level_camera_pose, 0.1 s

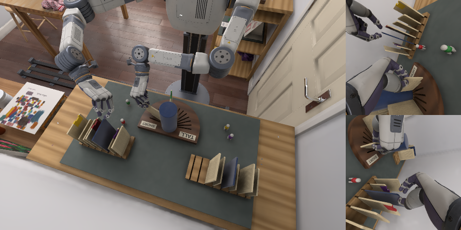R -282 591 304, -11 78 -61, 96 -6 -26, 16, tips 15 32 125, 23 62 126, 7 62 125, -10 40 67, -21 39 60. L -133 687 405, 37 88 -31, 58 5 81, 0, tips 16 -38 124, 24 -53 126, 7 -53 125, -10 -43 56, -22 -42 51. Base. Camera 1678, -1 89 45, 100 1 0
R429648326489578439596494474016t500500500i500500500m500500500r500500500l500500500 L467672351537588469558505581000t500500500i500500500m500500500r500500500l500500500 B500500500

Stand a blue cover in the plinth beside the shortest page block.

Rl501500500 L466672351537588469558505581000t503482493i498509496m499508496r500501500l501500500
